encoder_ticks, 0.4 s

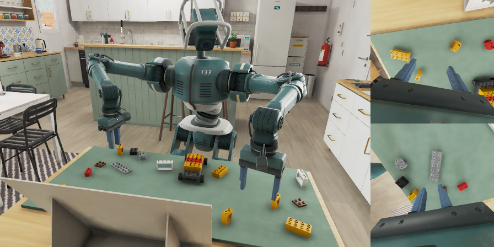R joints 109 38 -114 96 -76 77 -39, 487 -187 108, 0 0 -100, 100 3 0, 29. L joints 105 42 -115 58 -74 84 3, 579 383 122, -1 1 -100, -15 -99 -1, 77. Torso joints 350. Base. Camera 1196 424 546, -86 -37 -36, -40 92 1
3286,2486,751,3136,1180,2923,1603,29,3237,2531,745,2706,1210,3007,2086,77,350,0,0,2048

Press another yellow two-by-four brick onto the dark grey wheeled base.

3285,2486,751,3136,1180,2923,1603,29,3204,2573,752,2602,1202,3009,1949,77,350,0,0,2048
